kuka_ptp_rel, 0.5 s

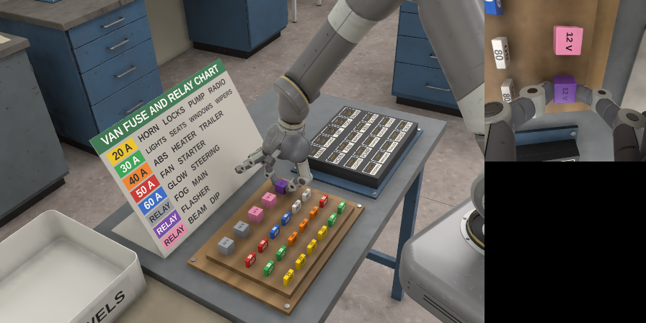R joints -11 25 0 118 -4 30 -20, 564 100 31, 17 6 -98, 93 33 18, 20, tips 0 -24 175, 30 112 167, 0 20 176, -30 112 167. Torso joints 724. Camera -207 689 799, 69 -43 -58, -58 -81 -9

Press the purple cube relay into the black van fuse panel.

PTP_REL {A1 2.71, A2 -5.48, A3 -0.28, A4 -2.68, A5 -2.45, A6 9.72, A7 -5.37}
GRIP(4.7)
SET_thumb({thumb_x 0.0, thumb_y 1.2, thumb_z -1.1})
SET_index({index_x 0.0, index_y -7.2, index_z 4.7})
SET_ring({ring_x 0.0, ring_y -7.2, ring_z 4.7})
